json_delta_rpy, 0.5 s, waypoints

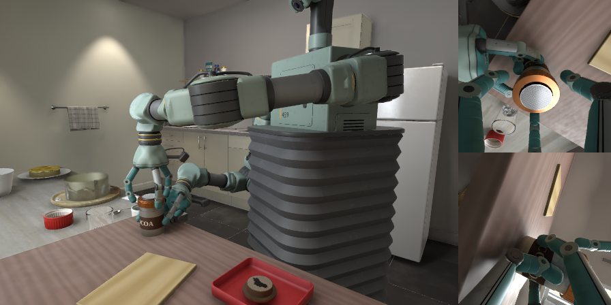R 473 -74 25, 50 79 -34, 46 9 89, 58, tips 0 28 102, 9 8 148, -61 34 146. L 500 -83 99, 0 0 -100, -14 99 0, 87, tips 0 52 147, 44 -26 147, -45 -26 147. Base. Camera 578 672 341, -37 -92 -16, -93 37 0

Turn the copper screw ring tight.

{"right": {"position": {"x": 0.2, "y": -0.3, "z": -0.4}, "rotation": {"roll": 0.0, "pitch": 0.2, "yaw": -0.7}, "grip": 0.31, "thumb": {"thumb_x": 0.0, "thumb_y": 0.0, "thumb_z": -0.5}, "index": {"index_x": -8.6, "index_y": 0.5, "index_z": -3.5}, "middle": {"middle_x": 10.9, "middle_y": -5.2, "middle_z": 2.4}}, "left": {"position": {"x": -0.2, "y": -0.8, "z": -0.4}, "rotation": {"roll": 0.1, "pitch": 0.1, "yaw": 25.1}, "grip": 0.61, "index": {"index_x": 0.4, "index_y": -0.1, "index_z": 0.0}, "middle": {"middle_x": 0.3, "middle_y": 0.2, "middle_z": 0.0}}, "base": {"forward": -0.1, "left": -0.1, "turn_left": 0.0}}
